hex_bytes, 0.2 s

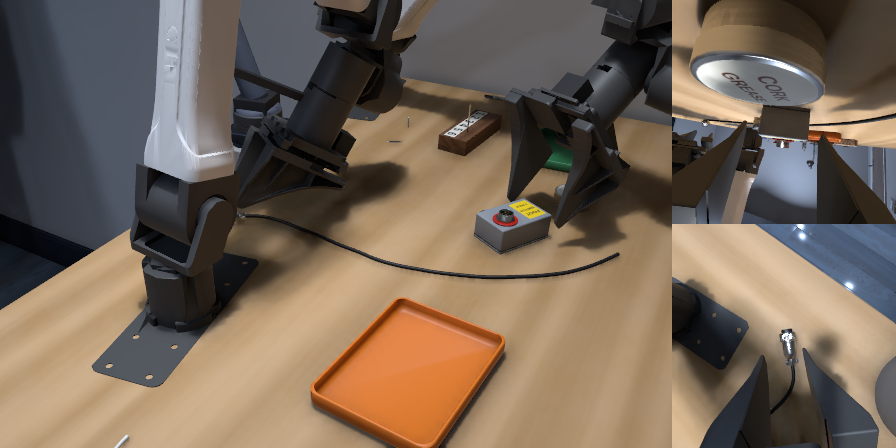R -111 367 676, -49 84 -23, -35 5 94, 36. L 225 377 662, -67 61 -42, 49 -5 -87, 70. Camera 409, 0 52 85, 100 0 0

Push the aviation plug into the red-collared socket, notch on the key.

7D88408B47FC8D58108528008008008008008000FD
